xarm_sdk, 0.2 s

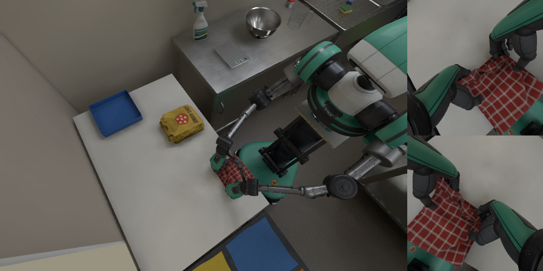R 539 -101 852, -44 18 -88, 90 11 -43, 28, tips 15 25 124, 21 69 125, 4 68 125, -12 69 121, -28 70 110. L 545 9 850, -47 -11 -88, -87 25 43, 29, tips 15 -25 124, 21 -69 125, 4 -69 125, -13 -69 122, -27 -70 109. Base. Camera 853 76 1916, -27 -34 -90, -84 54 5
right.set_servo_cartesian([539.1, -100.8, 851.6, -154.1, -12.2, 91.3])
right.set_gripper_position(249)
right.move_thumb(15.3, 25.4, 124.0)
right.move_index(20.8, 68.7, 125.2)
right.move_middle(4.3, 68.4, 125.3)
right.move_ring(-12.4, 68.9, 121.4)
right.move_little(-27.9, 70.4, 109.6)
left.set_servo_cartesian([545.2, 9.4, 849.6, 153.7, -12.4, -100.2])
left.set_gripper_position(255)
left.move_thumb(14.8, -24.9, 124.0)
left.move_index(21.2, -68.8, 125.3)
left.move_middle(3.7, -68.7, 125.4)
left.move_ring(-12.9, -68.9, 121.9)
left.move_little(-27.2, -70.2, 109.5)
base.move(0.0, 0.0, 0.0)

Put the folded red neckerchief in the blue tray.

right.set_servo_cartesian([542.5, -100.1, 851.1, -155.8, -12.8, 91.7])
right.set_gripper_position(253)
right.move_thumb(15.3, 25.2, 124.0)
right.move_index(21.1, 68.2, 124.8)
right.move_middle(4.2, 68.0, 124.8)
right.move_ring(-12.4, 69.0, 121.4)
right.move_little(-27.8, 70.6, 109.6)
left.set_servo_cartesian([549.5, 9.1, 850.0, 155.7, -12.7, -100.7])
left.set_gripper_position(258)
left.move_thumb(15.0, -23.9, 124.2)
left.move_index(21.1, -68.3, 125.7)
left.move_middle(3.9, -69.0, 125.6)
left.move_ring(-12.8, -68.3, 121.8)
left.move_little(-27.1, -70.5, 109.4)
base.move(-0.1, 0.0, 0.0)
